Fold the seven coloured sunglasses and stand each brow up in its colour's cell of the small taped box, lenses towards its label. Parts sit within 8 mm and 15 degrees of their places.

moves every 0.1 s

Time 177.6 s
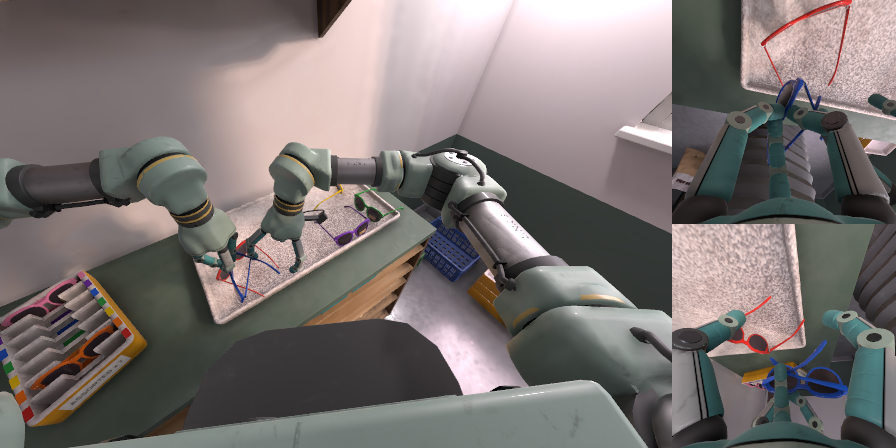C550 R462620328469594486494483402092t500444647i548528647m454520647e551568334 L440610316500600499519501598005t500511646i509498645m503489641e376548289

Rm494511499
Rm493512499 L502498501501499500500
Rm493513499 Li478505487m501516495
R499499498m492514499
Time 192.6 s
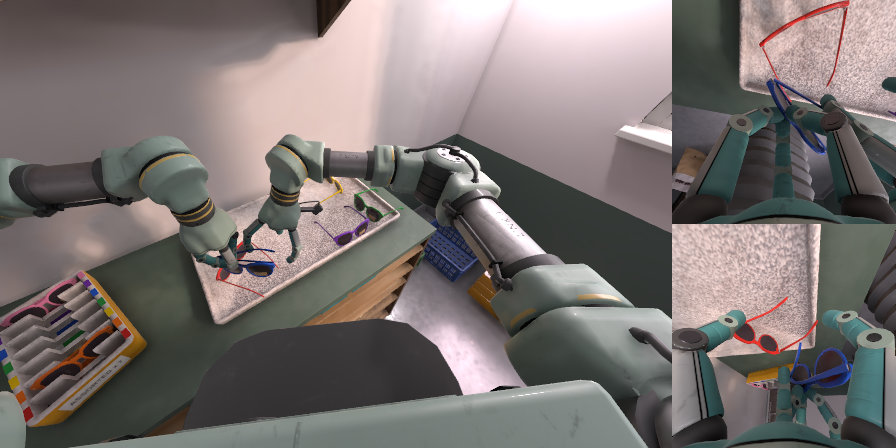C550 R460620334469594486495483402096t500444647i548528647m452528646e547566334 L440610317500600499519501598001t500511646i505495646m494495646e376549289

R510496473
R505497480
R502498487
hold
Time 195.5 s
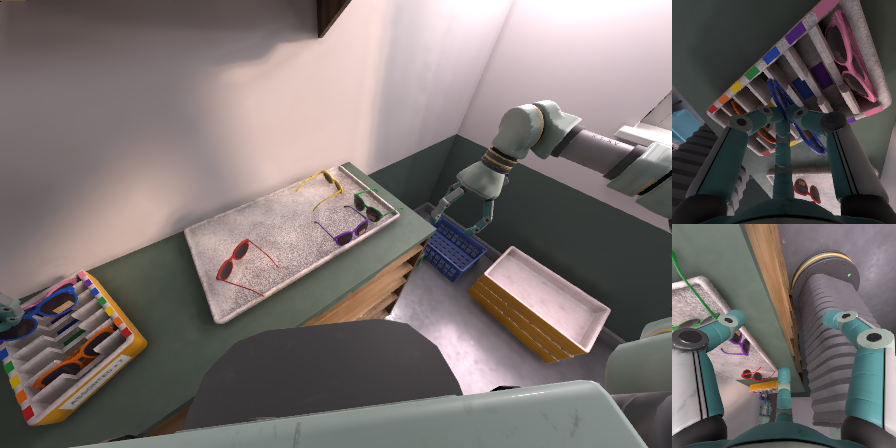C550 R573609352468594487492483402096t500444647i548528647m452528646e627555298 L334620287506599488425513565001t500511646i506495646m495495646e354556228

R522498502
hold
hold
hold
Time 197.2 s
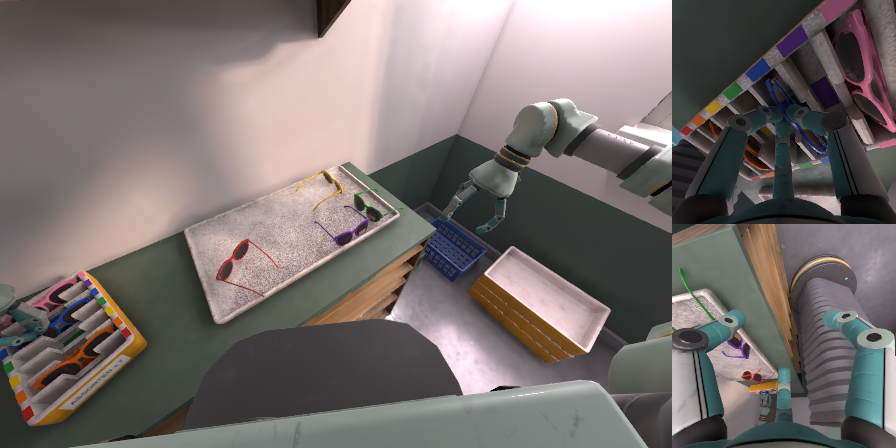C550 R578609352469594487491483402096t500444647i548528647m452528646e628554297 L333635287506599489424511564004t500512647i507494647m493494646e354558229

Lt500503500i503499500m497499500
Lt500504500i503498500m496498500
Lt500508500i508496500m492496500
Lt500506500
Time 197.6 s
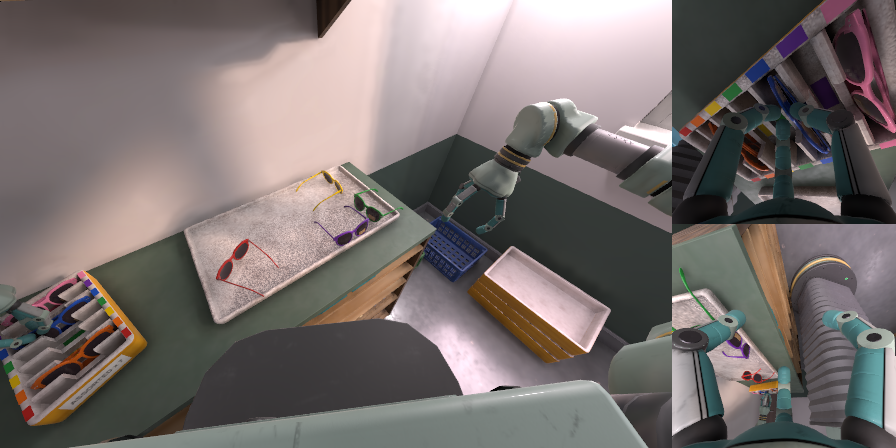C550 R578609352469594487491483402096t500444647i548528647m452528646e628554297 L333635287505599489424511564015t500518647i511492646m488492646e354558229

Lt500502500i507498500m494498501
hold
hold
L501495499
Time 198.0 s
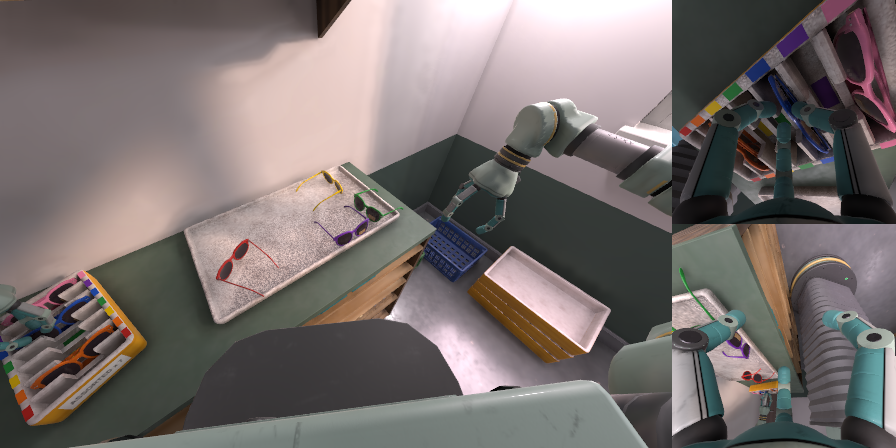C550 R578609352469594487491483402096t500444647i548528647m452528646e628554297 L333635287505599489424511564022t500519647i517491646m484491647e354558229

L501490499t500504500i504498500m496498500
L503478500t500513500i511493500m489494500
L507467502t500516500i514492500m486492500
L520462506
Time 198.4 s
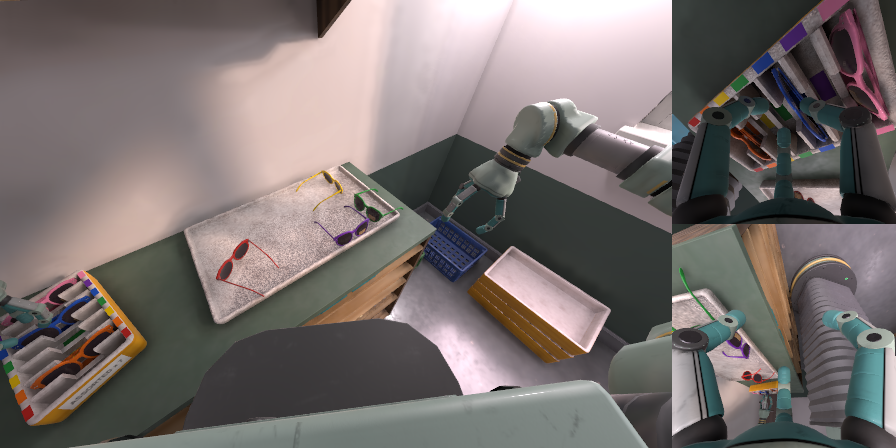C550 R578609352469594487491483402096t500444647i548528647m452528646e628554297 L334629287505599490424511564046t500532647i527485646m474485647e355557228

L534465512501501500500
L553476520501503500500
R501499499 L567486526501504500500
L579494531501504500500
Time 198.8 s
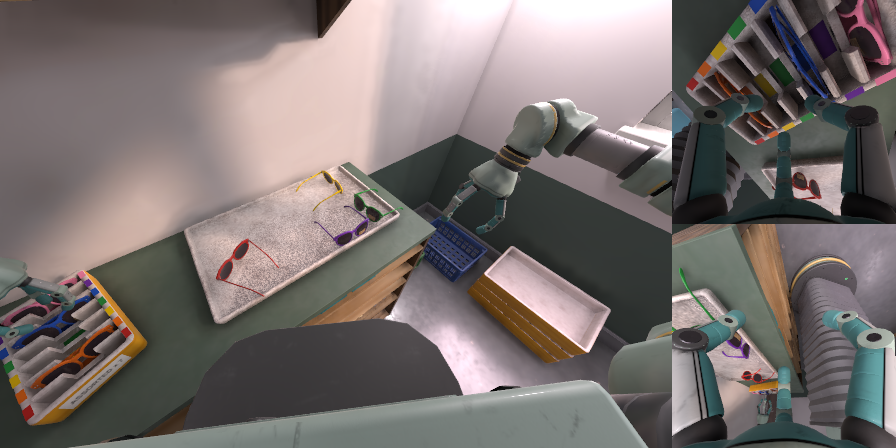C550 R578609352469594487491483402096t500444647i548528647m452528646e628554297 L351621294505599490426510566055t500535647i531482646m470482647e354556229

L585498533502504500500
L588499534502504500500
L589499533502505500500e506502554
L589499533502504500500e510501560
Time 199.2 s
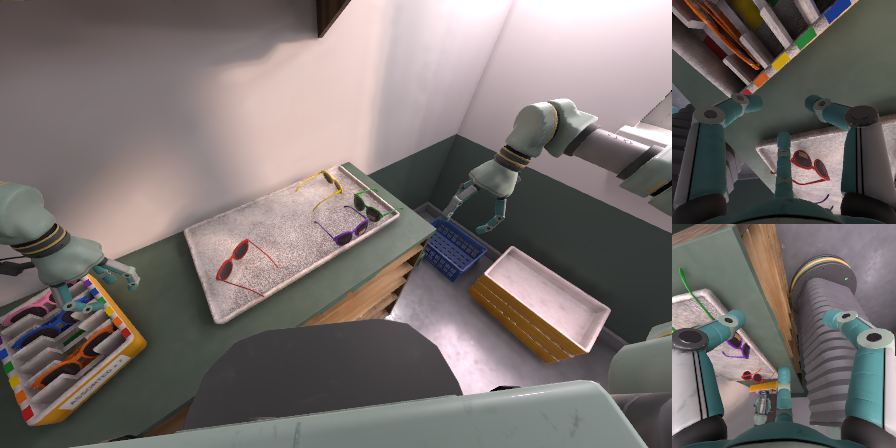C550 R578609352469594486491483402096t500444647i548528647m452528646e628554297 L375621305503600492429508570055t500535647i531482646m469482647e355557241

L589499533502504500500
L589499534502504500500
L589499534502505500500
L588500534502505500500
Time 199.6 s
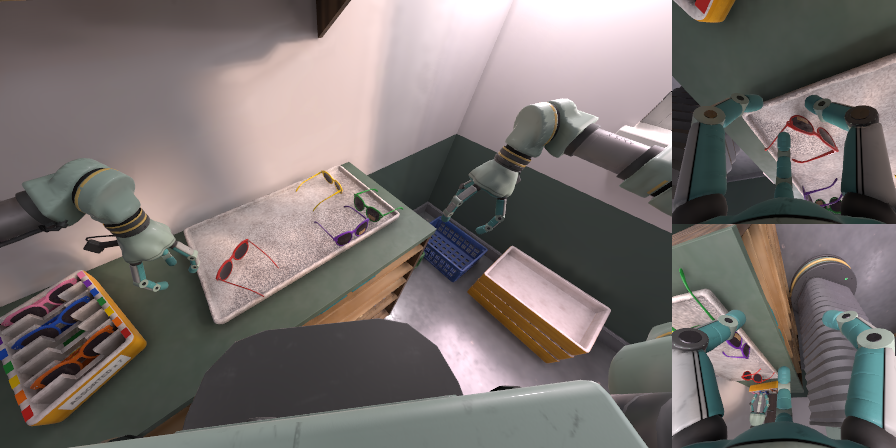C550 R578609352469594487491483402096t500444647i548528647m452528646e628554297 L408621318502600494433506574055t500535647i531482646m469482647e361558264

L588500534502504500500
L588499533502504500500
L588499534502504500500
L588499533502505500500
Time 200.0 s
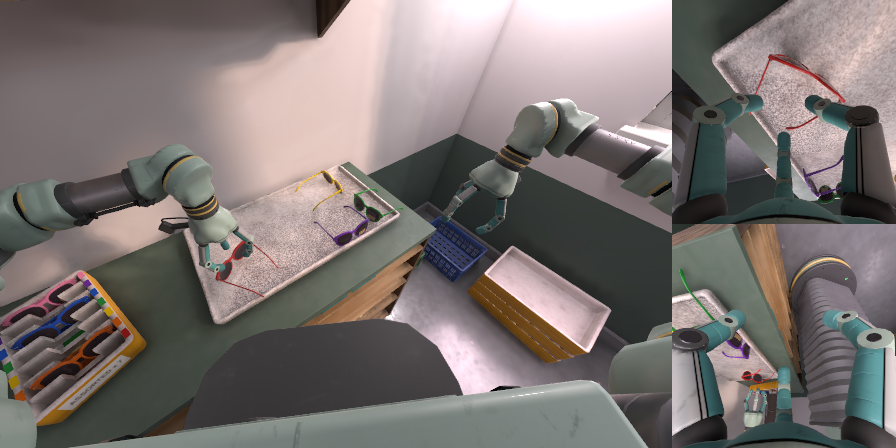C550 R578609352469594486491483402096t500444647i548528647m452528646e628554296 L437621330501600496436504577055t500535647i531482646m469482647e376561289

L588499534502504500500
L588499533502504500500
L588499534502504500500
L588499533502505500500
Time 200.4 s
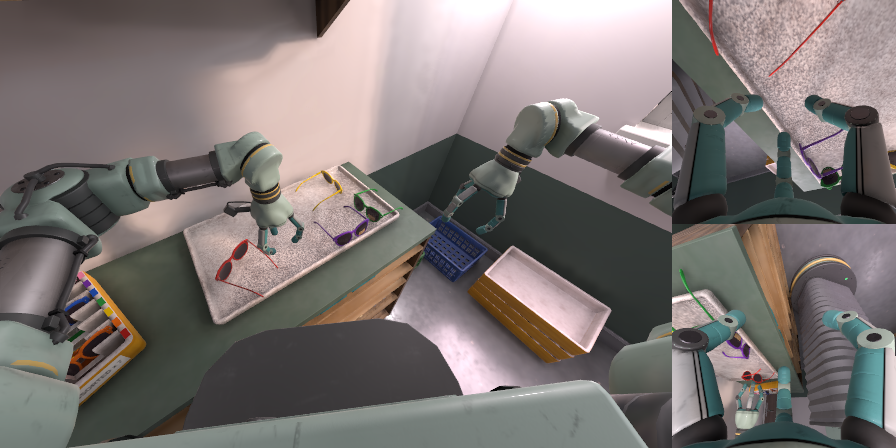C550 R578609352468594486491483402096t500444647i548528647m452528646e628554296 L465622342501600497440503580055t500535647i531482646m469482647e399562309

L587499533502505500500
L585499532503505500500
L581499531503504500500
L569499526
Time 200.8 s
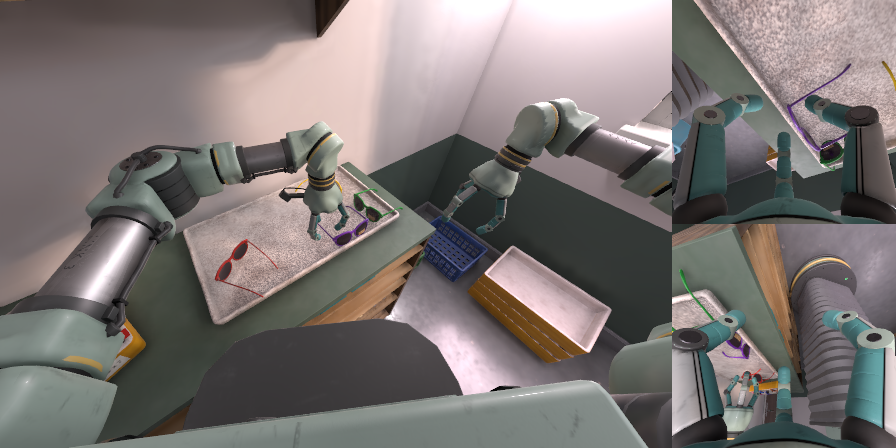C550 R578609352468594486491483402096t500444647i548528647m452528646e627554296 L493622354500600499444501583055t500535647i531482646m469482647e427561320

L554499520502503500500
L535499513
L519498507
L507498503
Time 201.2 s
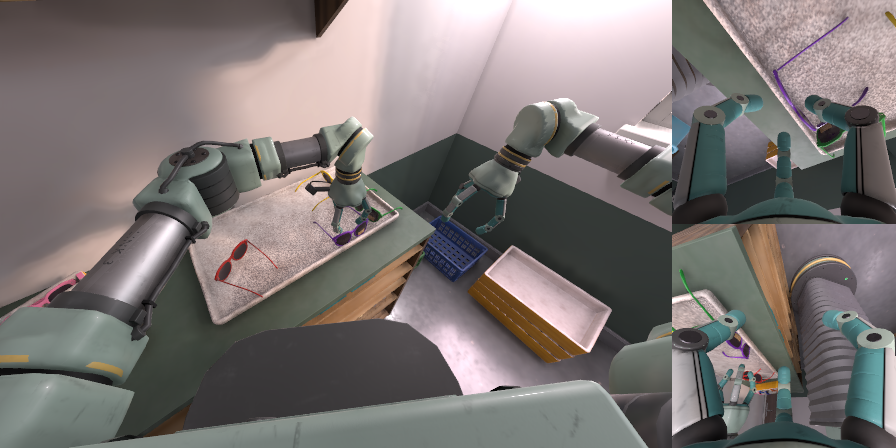C550 R577609352468594487492483402096t500444647i548528647m452528646e627554296 L505622359499600500446500584055t500535647i531482646m469482647e444560322

hold
hold
hold
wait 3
L497499498
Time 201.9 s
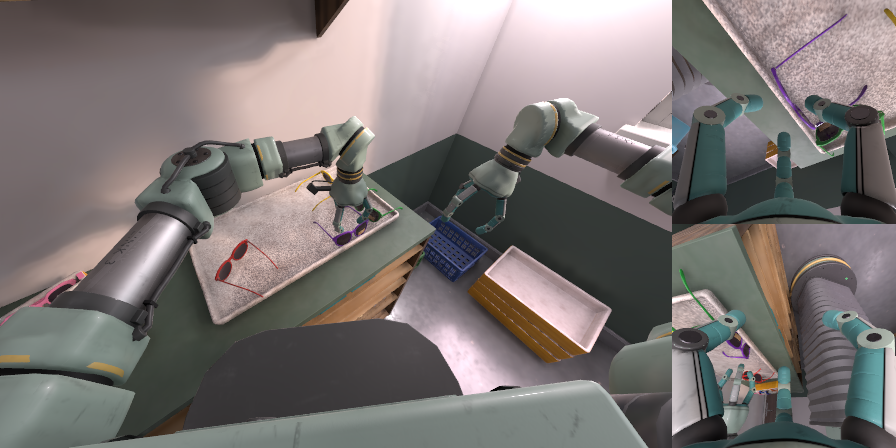C550 R577609352468594487492483402096t500444647i548528647m452528646e627554296 L505622359500600500446500584055t500535647i531482646m469482647e445560322

hold
hold
hold
hold
L499501498t500492500i493504500m508504500
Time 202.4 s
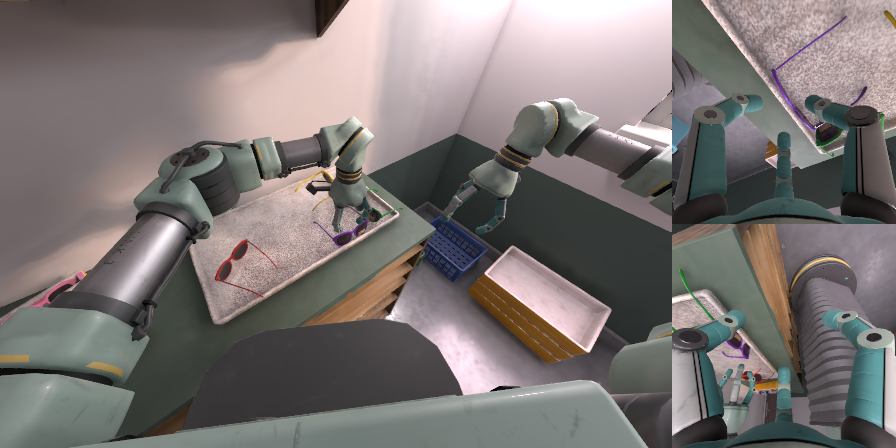C550 R577609352468594487492483402096t500444647i548528647m452528646e627554296 L505622359500600500446500584055t500535647i531482646m469482647e445560322

L498505497t500488500i490505500m511506500
L498514497t500488500i490505500m511506500
L498524497t500495500i496502500m505503500
L498531498t500495500i496502500m505503500
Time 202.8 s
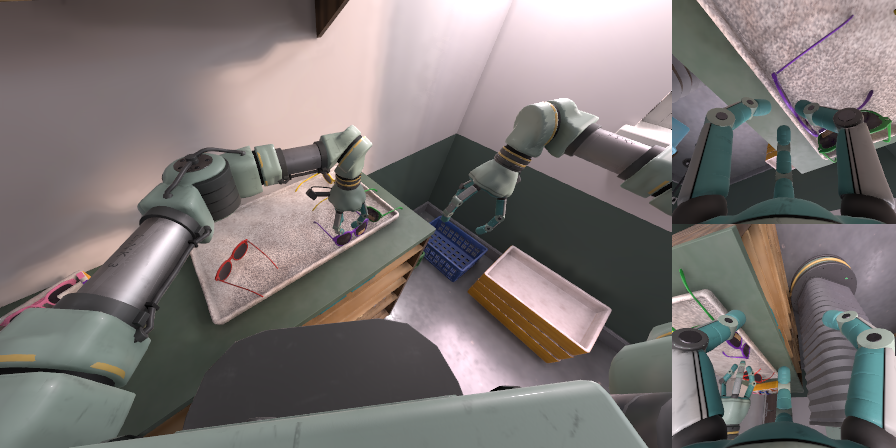C550 R577609352468594487491483402096t500444647i548528647m452528646e627554296 L505627359500600500446500584032t500523647i522487646m480488647e445563322

L499532498t500495500i496502500m505503500
L499525499t500495500
L499516499t500495500i496503500m505503499
Lt500495500i496503500m505503499
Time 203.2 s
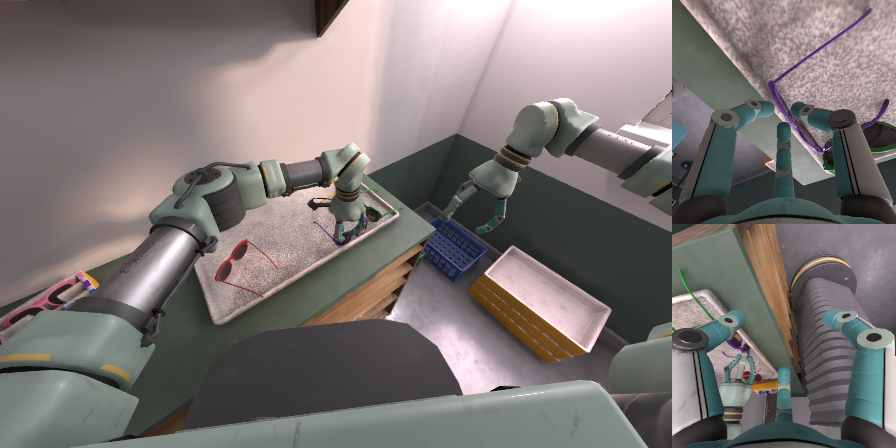C550 R577609352468594486491483402096t500444647i548528647m452528646e627554296 L505636359500600500446500584021t500517647i518490647m485491647e445569321

Lt500495500i496503500m505503500
Lt500495500i496502500
L499499498t500495500i496502500m504503500
Lt500495500i496502500m505503500
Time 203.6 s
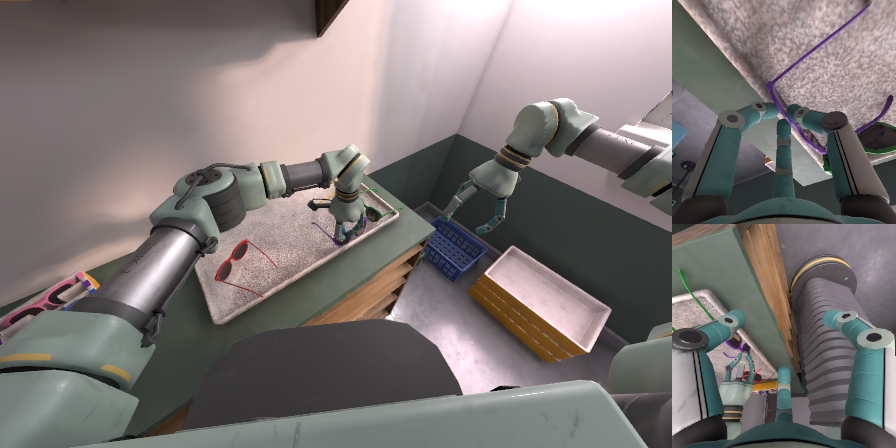C550 R577609352468594487492483402096t500444647i548528647m452528646e627554296 L505636359500600500446500584012t500512647i514492647m489493647e445569321

Lt500500499i496502500m501501500
Lt500498499i499501500m502501499
Lt500493496i493505496m508506495
Lt500486494i487508492m515509491
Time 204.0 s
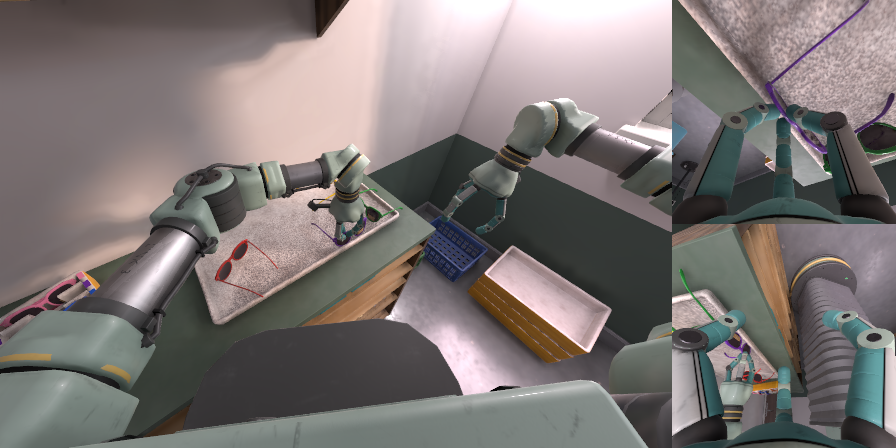C550 R577609352468594487491483402096t500444647i548528647m452528646e627554296 L505636359500600500446500584006t500511647i510494646m492494646e445569321

Lt500483491i483511488m519512487
L499496499i487510491m515512488
L499492499t500484491m514513489
L499479499i487510490m513513489
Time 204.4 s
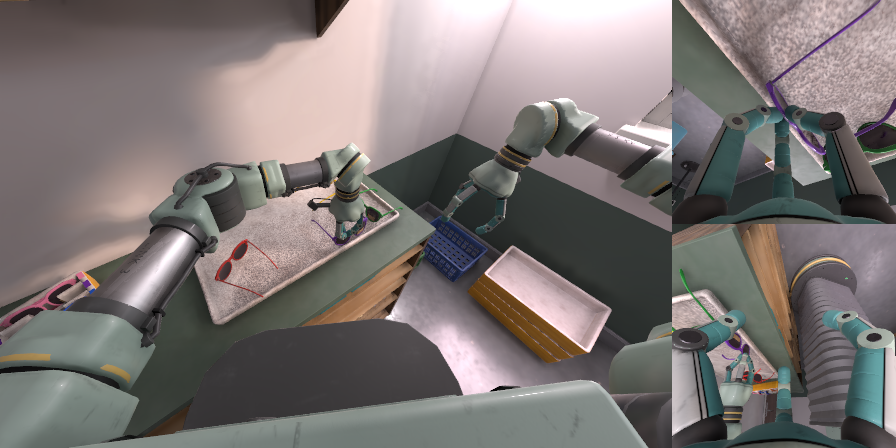C550 R577609352468594486492483402096t500444647i548528647m452528646e627554296 L505635359500600500446500584002t500510646i507494644m495494645e445569321

L499462498
R497498498 L497447497500501500500
R492498497 L493438494500502500500
R481499496 L483444489500505500500t500485492m512514490
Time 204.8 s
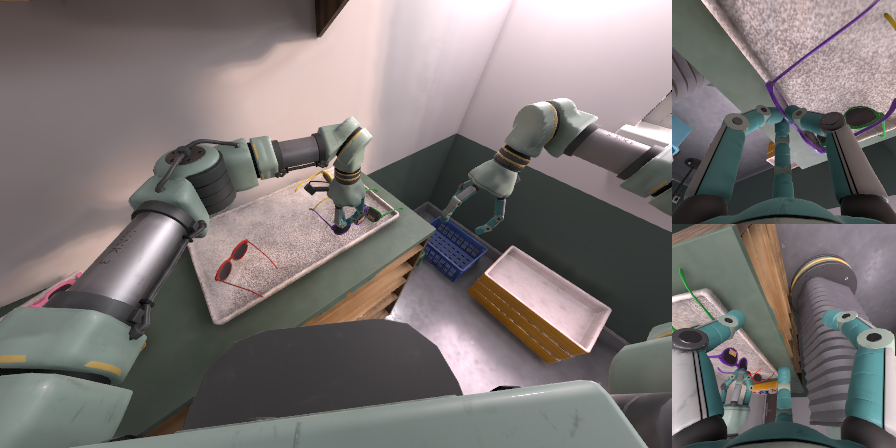C550 R576609351468594487492483402096t500444647i548528647m452528646e627554296 L504619358500600500447500585002t500510646i507494644m495494645e443559322

R466500493 L470457481500509500500
R448501491 L454475472500514500500
R431502489 L439488463499519500500
R420502487 L429495456499522500500
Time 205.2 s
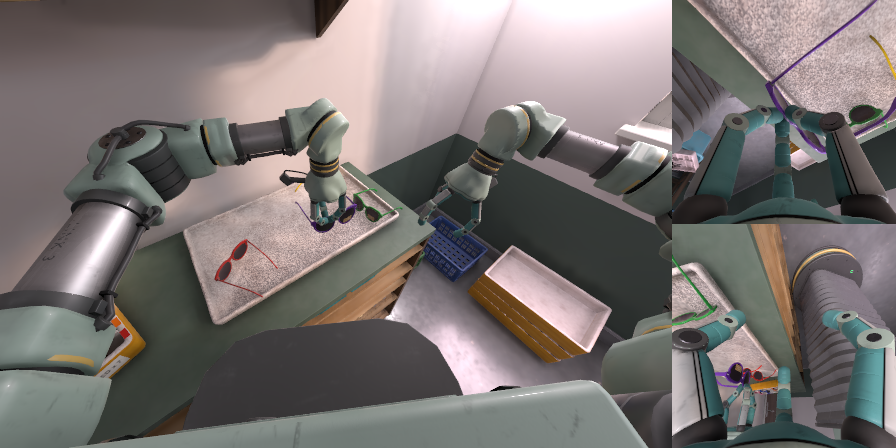C550 R559610349469594486492483402096t500444647i548528647m452528646e623555301 L489610349500600500462500592002t500510646i506494644m495495645e428551320

R414503485 L424498453499524500500m511515490e421500477
R413503485 L423499451499525500500
R413504484 L423499451499525500500
R413503485 L424499451499525500500
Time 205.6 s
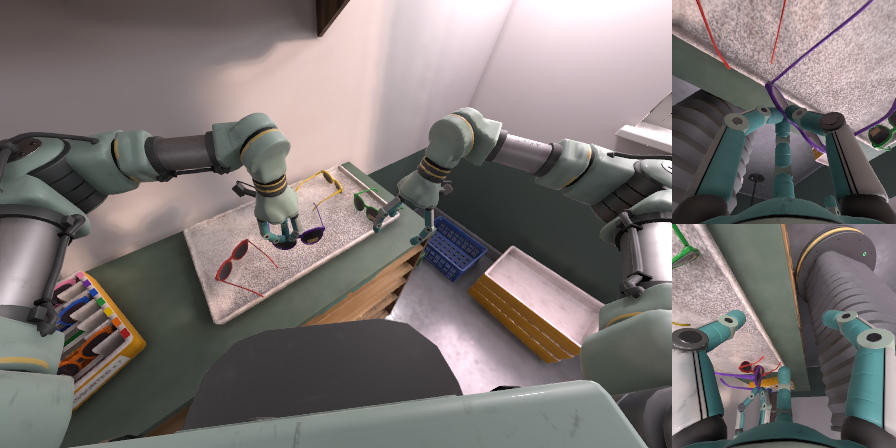C550 R532611344469594486492483402096t500444647i548528647m452528646e612559313 L465610333500600500489500599002t500510646i506494644m494495645e402551311

R412503484 L426499453499524500500
R413503485 L434499457499522500500t501484491m511516490
R415503485 L445499464500518500500
R424503487 L460499474500513500500
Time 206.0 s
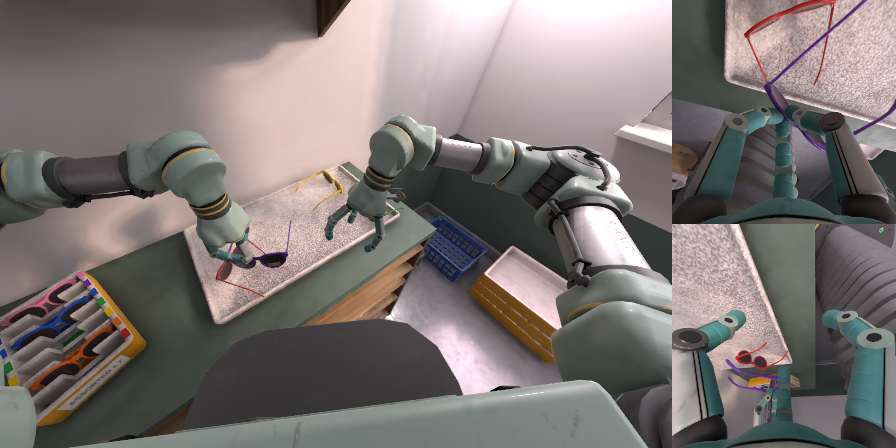C550 R504613339469594486492483402096t500444647i548528647m452528646e592562326 L444610320500600500513500599001t500510646i506494644m494495646e381549294

R437502489 L476499484500508500500
R456501492 L488499491
R474500494
R488500497
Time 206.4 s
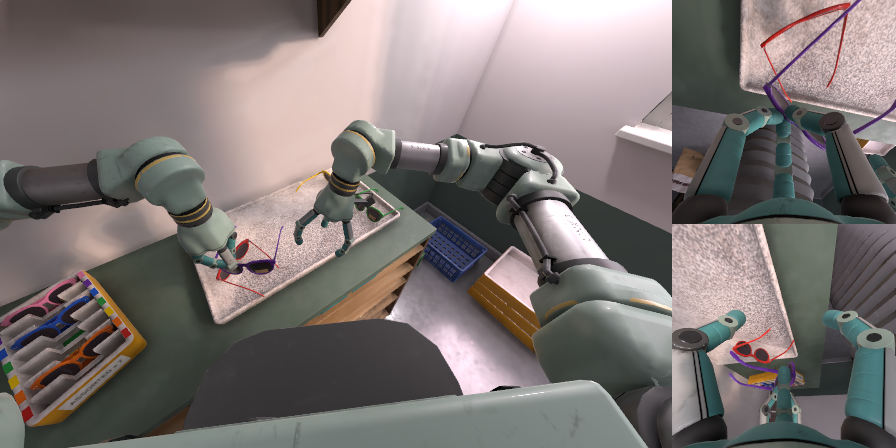C550 R489614336469594486491483402096t500444647i548528647m452528646e577563331 L439610317500600500518500598001t500510646i505494644m494495646e376549288

hold
L502498499500500501500
Lt501484491m510516489
hold
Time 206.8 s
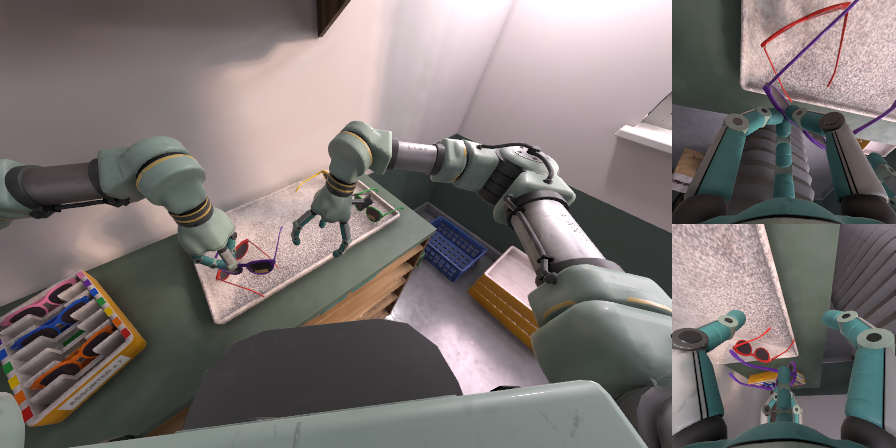C550 R488614336469594486491483402096t500444647i548528647m452528646e576564332 L439610317500600500518500598001t500510646i505494644m494496646e375549288

L501499499500500500500t501484491m510516490
Lt501484491i489510492
Lt501484491
L502499499t501483491
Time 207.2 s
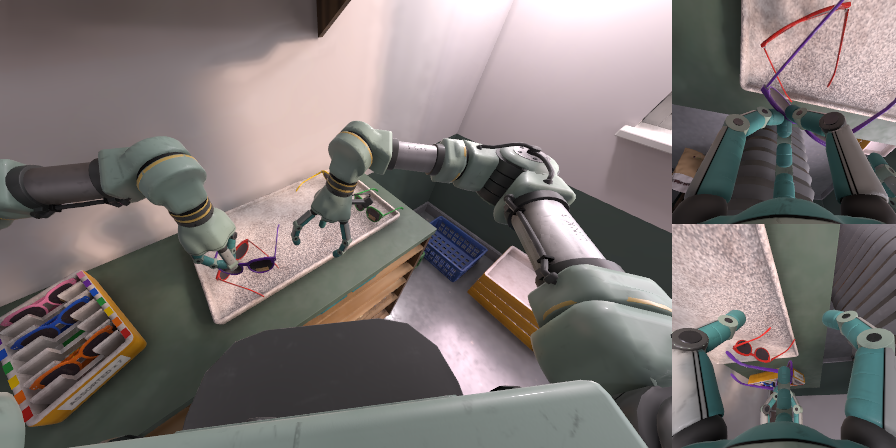C550 R488614336469594486491483402096t500444647i548528647m452528646e576564332 L439610317500600500518500598001t500510647i504494643m493496646e376549288

Lt501483491
L503499500t501483491
Lt501483490i491511492
hold
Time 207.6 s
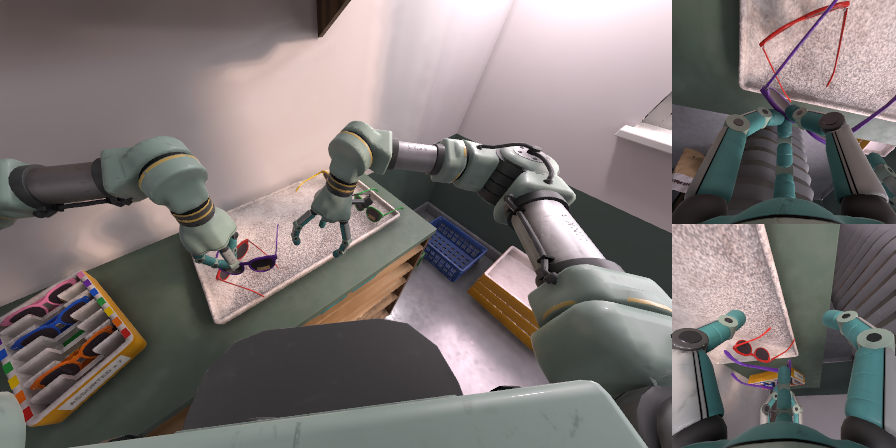C550 R488614336469594486491483402096t500444647i548528647m452528646e576564332 L440610317500600500518500598001t500511647i504494643m493497646e376549289

hold
hold
R503498499
R508498500 Lt501483491i491512492m510514491
R520498502 L503499500t501483490
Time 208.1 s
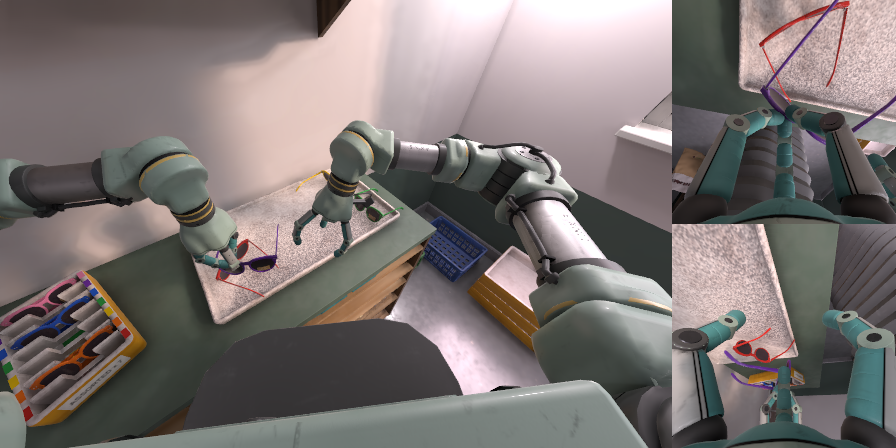C550 R489614337469594486492483402096t500444647i548528647m452528646e576564331 L440610317500600500518500598001t500511647i504494643m493497646e376549289

R534497504 L507499502500499500500
R554496507 L518501509500496500500
R570495509 L531502517500494499500
R583494511 L548505528499490499500
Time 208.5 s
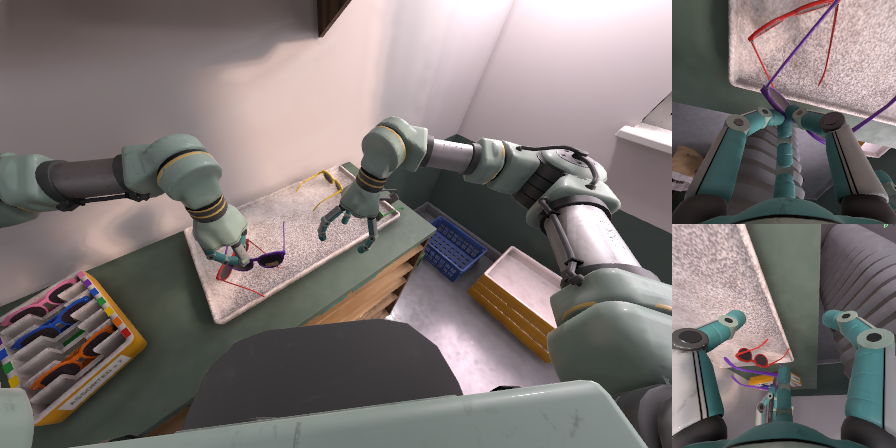C550 R503613339468594487491483402096t500444647i548528647m452528646e590562327 L444611320500600500515500599001t500511647i504494643m493497646e380549293

R590494512 L562507537499487499500
R592494513 L572509543499485499500
R592494513 L578510546499484498500t501483490i492513491m510513491
R591494512 L579510547499483498500
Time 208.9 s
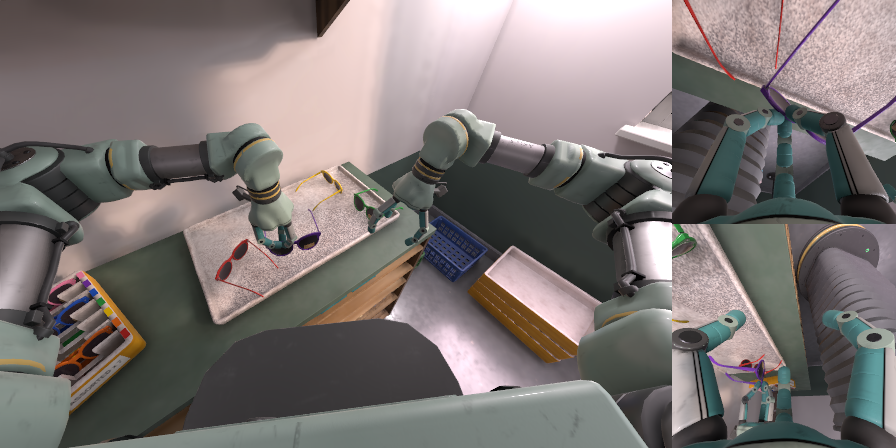C550 R536611345468594487491483402096t500444647i548528647m452528646e610559314 L468614335502600497497503600001t500511647i504494643m493497646e399553309

R590493512 L579510547499483498500
R587494511 L577510547499483498500
R583494511e527489470 L573509544500484498500t501483490m509513492
R571495509e518491476 L562509538500486498500
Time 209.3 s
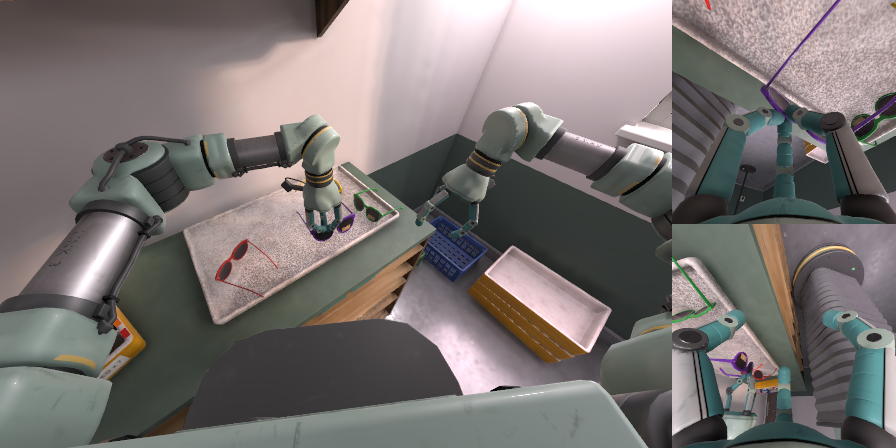C550 R564610349468594487491483402096t500444647i548528647m452528646e623557301 L493618351504600496478505598001t500511647i504494643m493497646e425557320

R556495507e511492485 L549509530500489499500
R536496504 L531514519500493499500
R519497502 L516518511500496499500t501483490i493514491m509512492
R507497501 L506524505501498499500
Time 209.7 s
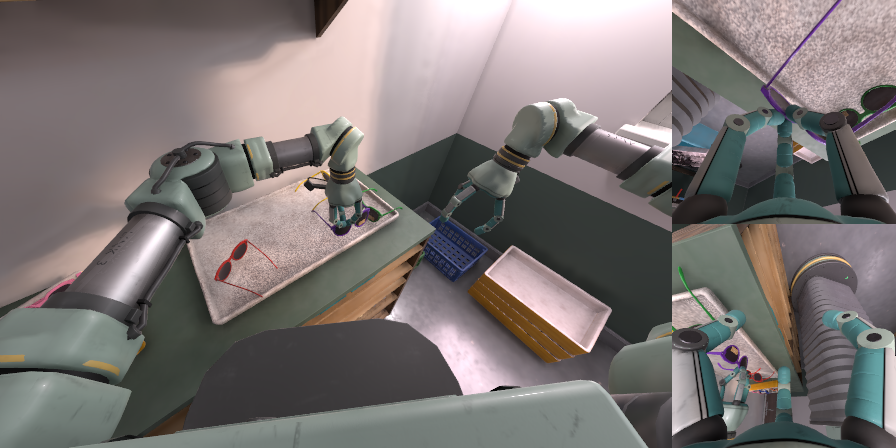C550 R577609351468594487492483402096t500444647i548528647m452528646e627554296 L504623358505600495470506595001t500511647i504494643m493497646e441560322

L501529501
L500529499
R500499498 L499525498t501487493i494511494m507508495
R500499498 L499517499t500495498i498504498m502503498
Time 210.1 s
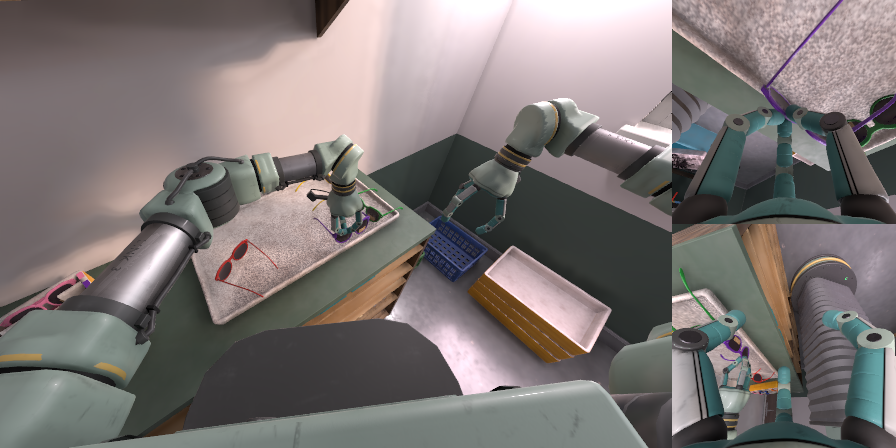C550 R577609352468594487491483402096t500444647i548528647m452528646e627554296 L505633359506600496470506595002t500511647i504494643m493497646e443566321

L499510499t500501500i501500500m499500500
Lt500502500i502499500m498499500
Lt500503500i503498500m497499500
Lt500504499i504498500m496498500
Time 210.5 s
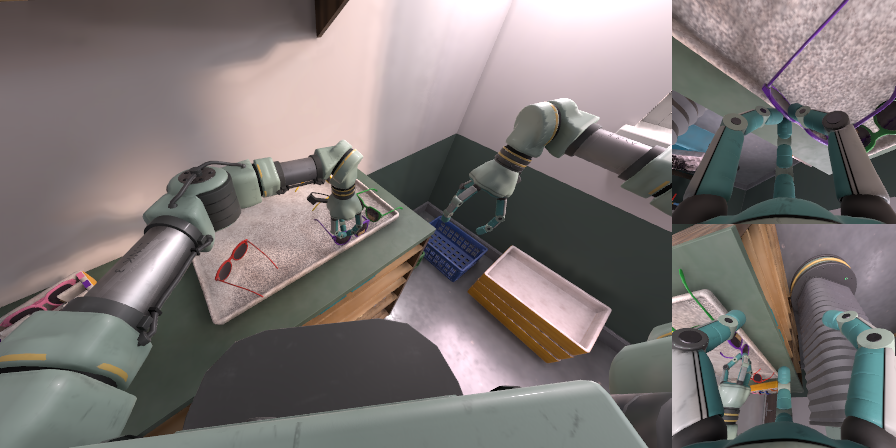C550 R577609351468594487491483402096t500444647i548528647m452528646e627554296 L505635359506600496470505595006t500514647i506493643m491495646e443568321

L499499498t500509499i511495502m490494500
Lt500507499i510497502
Li508498502m494495500
Li504499502
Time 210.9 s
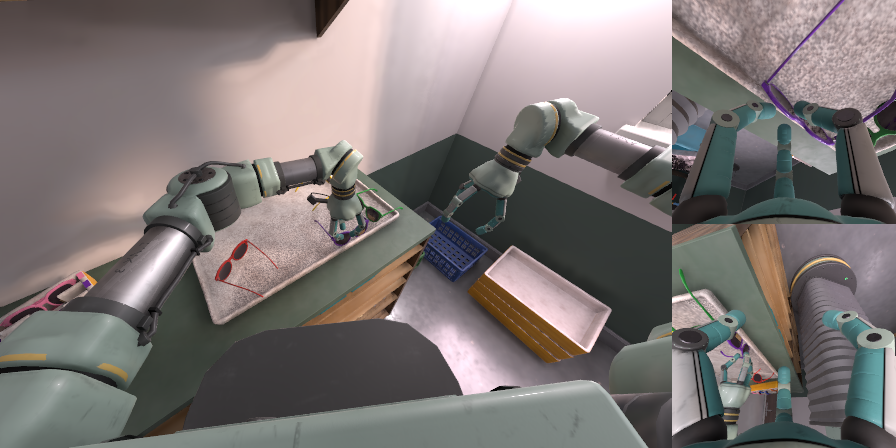C550 R577609351468594487492483402096t500444647i548528647m452528646e627554296 L505635359506600496470505595025t500522646i516490645m482490646e443568321

Li503500501
R497498499 L497498498t500500501i502500501
L496498498
hold
hold
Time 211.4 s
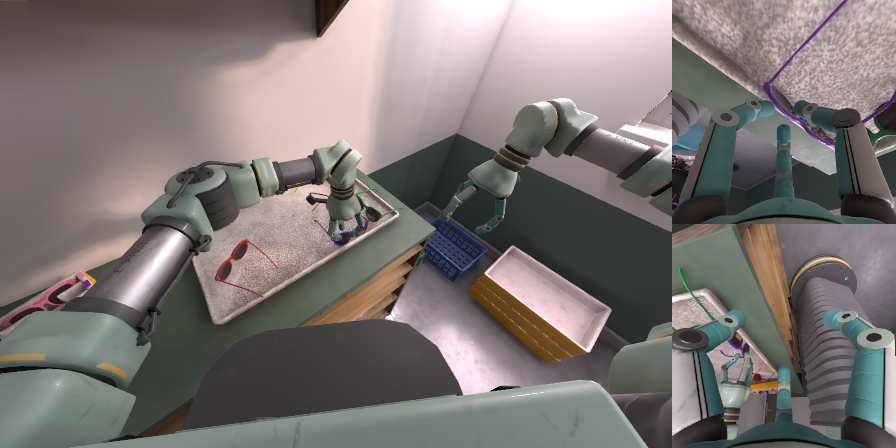C550 R577609352468594486492483402096t500444647i548528647m452528646e627554296 L504635359506600496470505595027t500522647i518489646m482489646e442568321

hold
L500495499
L500489499t500504499i504498500m496498500
L500478499500497501500t500512499i511494500m489494500
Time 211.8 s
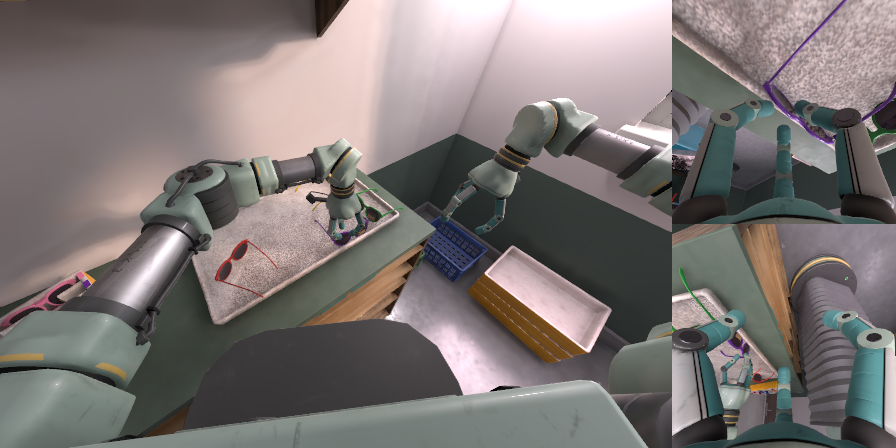C550 R577609352468594486492483402096t500444647i548528647m452528646e627554296 L504633359506600496470505595030t500524647i520489647m480488646e442568321

L500468498501493502500t500513500i512493500m488493501
L500464498502486503500
L501467498503481504500
L501477499502481504500m498499500
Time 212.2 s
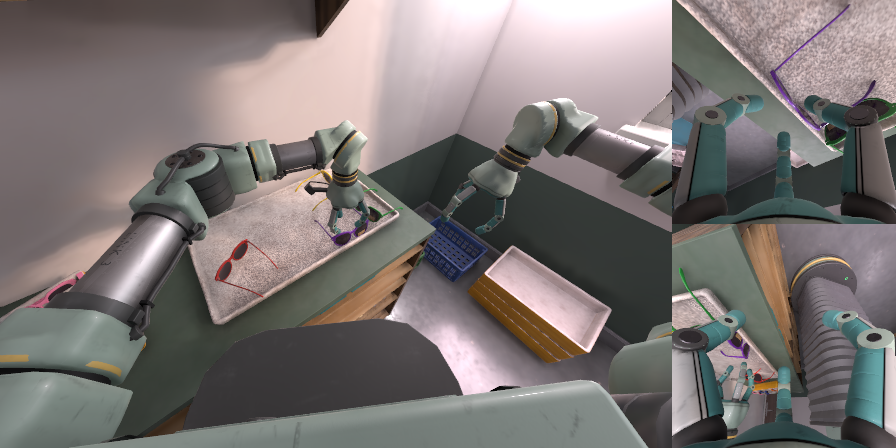C550 R577609352468594487492483402096t500444647i548528647m452528646e627554296 L504624359503600498458503591054t500535647i530483647m470482647e443561322

L502487499502486504500
L501494499501492502500
hold
hold
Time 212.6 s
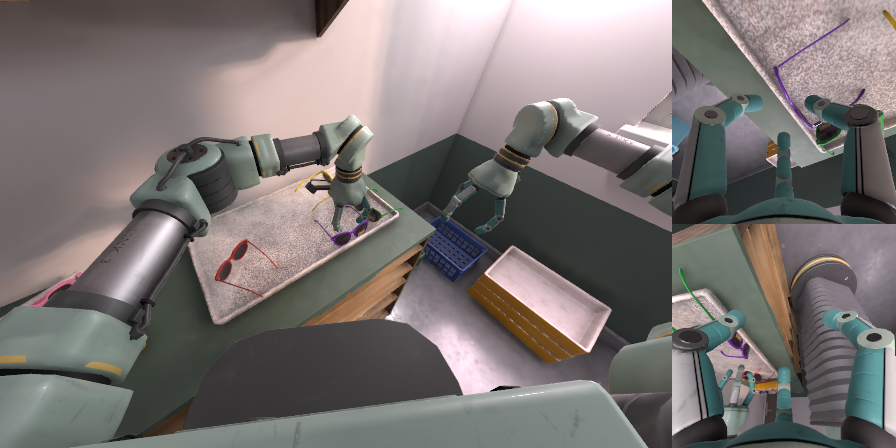C550 R577609352468594486491483402096t500444647i548528647m452528646e627554296 L505621359500600500447500585055t500535647i531482647m469482647e444559322

hold
L498502498500501500500t500495500i496502500m504503500
L498506498500503500500t500488500i489506500m511506500
L497516498500504500500t500488500m511506500
L497525499500504500500t500494500i495503500m505503500
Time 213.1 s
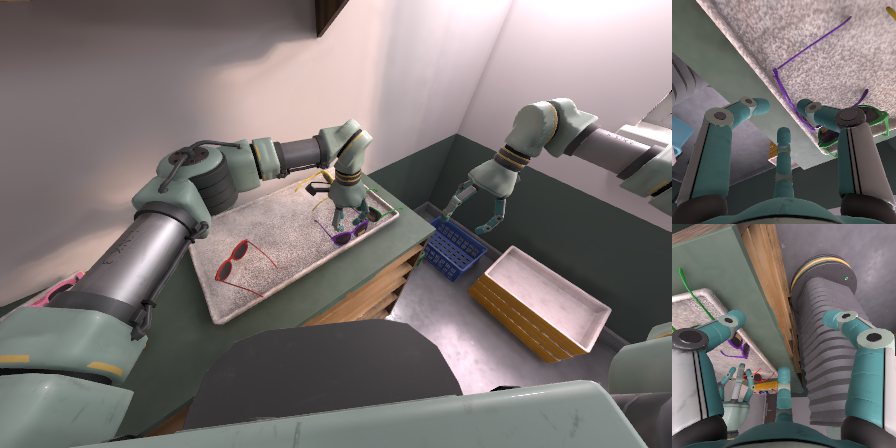C550 R577609352468594487492483402096t500444647i548528647m452528646e627554296 L504624359500600500449500586034t500524647i522487647m478487647e444560322

L497533499t500494500i495503500m505503500
L498534499t500495500i495503500m505503500
L499527498t500494500
L500517498t500494500i495503500m505503500
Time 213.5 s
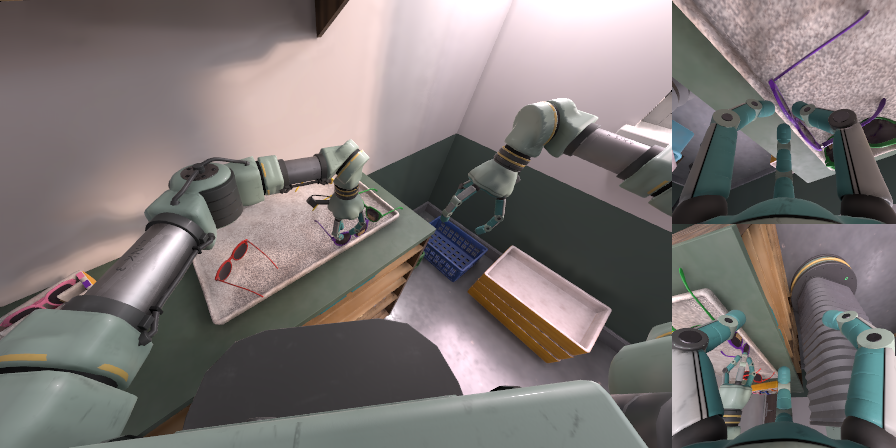C550 R577609352468594487491483402096t500444647i548528647m452528646e627554296 L504634359500600500451500587025t500519647i518490647m482490647e445567321

L500508498t500494500i495503500m505503500
Lt500494500i495503500m505503500
Lt500494500i495503500m505503500
Lt500494500i495503500m506503500
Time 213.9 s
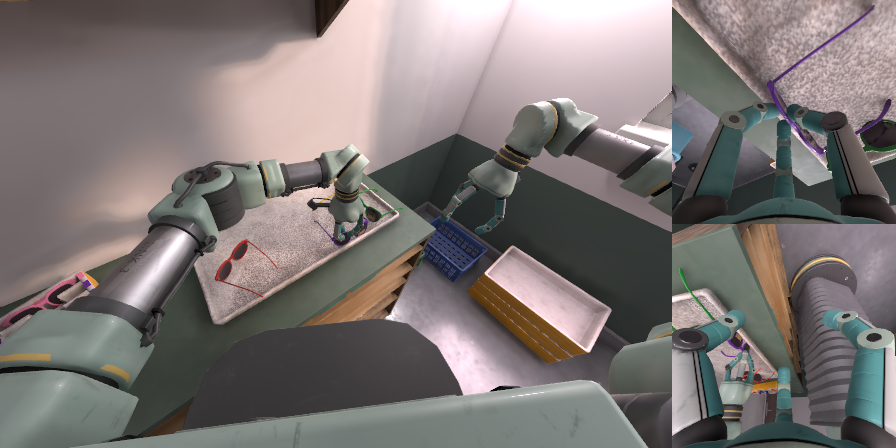C550 R577609352468594487492483402096t500444647i548528647m452528646e627554296 L504636359500600500451500587011t500512647i512493647m488493648e445568321

Lt500498499i495503499m506503499
Lt500496498i496503498m505503497
Lt500490494i490507493m510508492
Lt500484492i484510489m515511489
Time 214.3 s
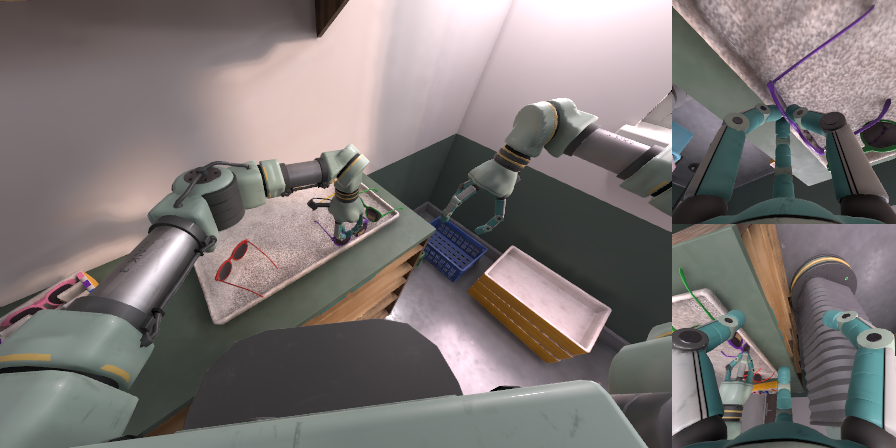C550 R577609352468594487491483402096t500444647i548528647m452528646e627554296 L504636359500600500451500587004t500511647i508494645m493494645e445568321

L498495499t500483490i484511488m514511489
L498491499i487511491m512511491
L499479499i489511491m512512491
L499463498t500485492
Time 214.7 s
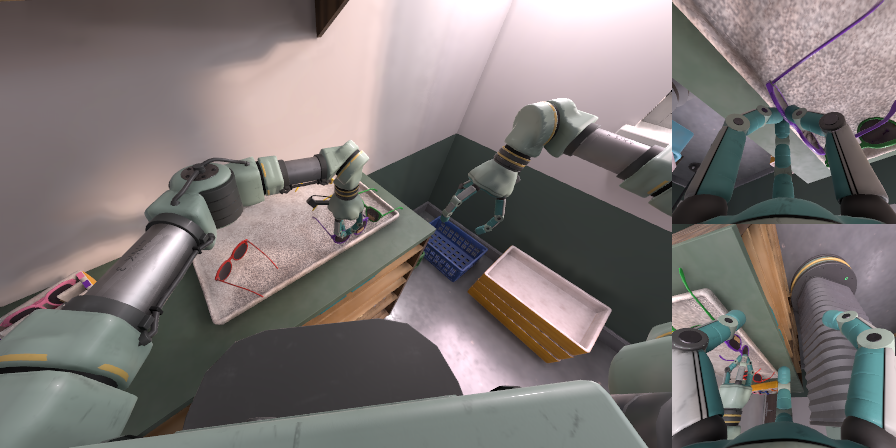C550 R577609352468594486492483402096t500444647i548528647m452528646e627554296 L504634359500600500450500587002t500510646i506494645m494494645e445567321

R496498498 L497447497500501500500i489512492e497471502
R492499497 L493438494500502500500
R481499495 L484443488500505500500i490513491m511513491
R466500493 L470458481500509500500
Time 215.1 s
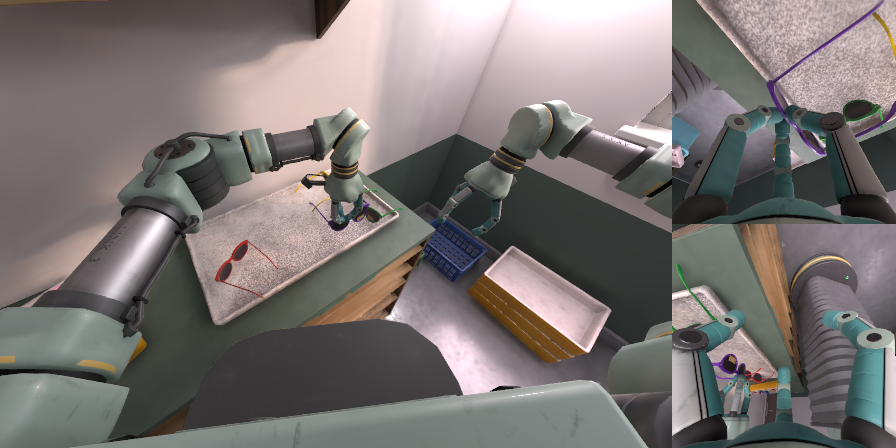C550 R574610351468594486491483402096t500444647i548528647m452528646e626555296 L501615357500600500453500588002t500510647i506495645m494495645e441557322

R448501491 L454475471500513500500
R431502489 L439488463500517500500
R420503487 L430495457500520500500t500484490i491513491m510513491
R414503485 L425498453499523500500
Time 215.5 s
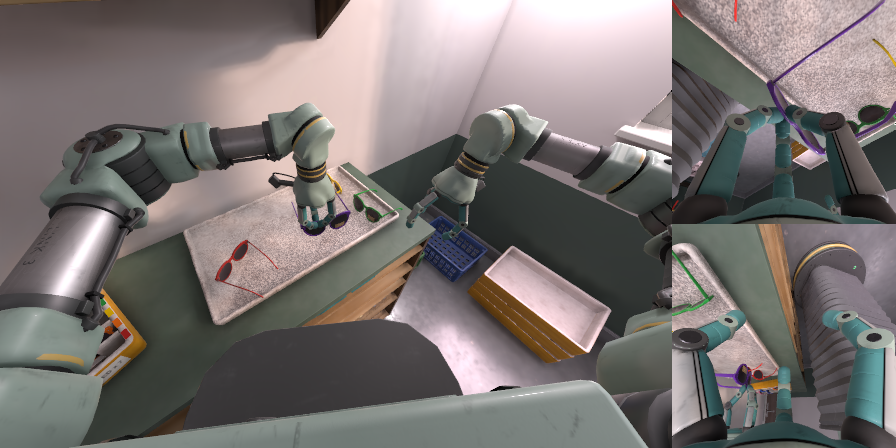C550 R552611347469594486491483402096t500444647i548528647m452528646e621557303 L483611345500600501471499596002t500510647i506495645m494495645e421552318

R413503484 L424499451499523500500
R413503484 L423499450499524500500t500483491i492513492m509513492
R413503484 L424499451499523500500
R412503484 L426499453499522500500
